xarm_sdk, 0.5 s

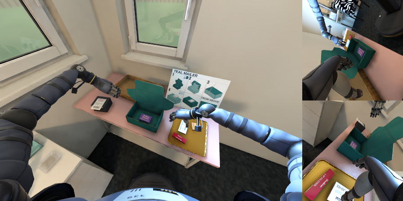R 478 -173 853, 5 -2 -100, 41 91 0, 96, tips 15 -9 124, 21 103 125, 4 103 125, -13 104 122, -28 102 103. L 617 286 983, 47 -17 -87, 48 87 9, 76, tips 15 -2 124, 21 -92 126, 4 -92 125, -12 -93 122, -27 -94 107. Base. Head 2 48. Camera 128 2 1461, 67 2 -74, 3 -100 0
right.set_servo_cartesian([477.9, -172.8, 853.1, 179.8, 3.1, 155.7])
right.set_gripper_position(850)
right.move_thumb(14.7, -8.9, 123.6)
right.move_index(21.4, 103.0, 125.2)
right.move_middle(3.9, 103.5, 125.3)
right.move_ring(-12.6, 103.9, 121.5)
right.move_little(-28.0, 102.5, 103.3)
left.set_servo_cartesian([616.8, 286.0, 982.7, 174.2, 29.4, 148.2])
left.set_gripper_position(670)
left.move_thumb(15.1, -1.6, 124.2)
left.move_index(21.0, -92.3, 125.5)
left.move_middle(4.0, -92.2, 125.3)
left.move_ring(-12.4, -93.0, 121.6)
left.move_little(-27.3, -93.8, 107.3)
base.move(0.0, 0.0, 0.0)
head.move(2.0, 48.0)

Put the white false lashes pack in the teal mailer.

right.set_servo_cartesian([488.0, -223.8, 834.5, 179.7, 0.1, 154.4])
right.move_thumb(14.7, -8.8, 124.1)
right.move_index(21.3, 102.1, 125.3)
right.move_middle(3.9, 103.0, 125.2)
right.move_little(-28.3, 102.0, 103.7)
left.set_servo_cartesian([617.1, 286.3, 982.3, 174.2, 29.3, 148.2])
left.set_gripper_position(674)
left.move_thumb(15.2, -1.7, 124.0)
left.move_index(21.0, -92.6, 125.1)
left.move_middle(4.0, -92.0, 125.3)
left.move_ring(-12.5, -93.2, 121.6)
left.move_little(-27.2, -93.8, 107.3)
head.move(2.1, 48.0)
